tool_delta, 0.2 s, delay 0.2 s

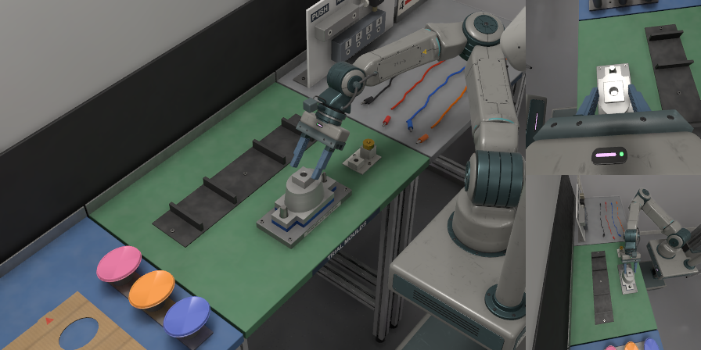R 31 1170 1246, -44 76 -47, -73 0 69, 54. Base. Camera 1307, -4 69 72, 100 6 0

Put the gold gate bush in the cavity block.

R439502436483498520497 B500500500
